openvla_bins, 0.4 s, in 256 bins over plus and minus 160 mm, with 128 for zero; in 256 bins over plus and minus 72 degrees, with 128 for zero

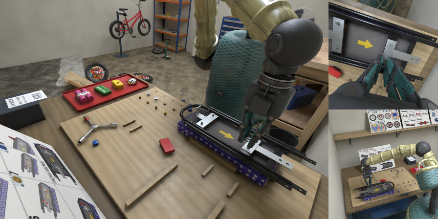R 227 68 450, -5 82 57, 70 44 -57, 13. Camera 415, 5 -83 -56

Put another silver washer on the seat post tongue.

130 138 130 128 128 128 28
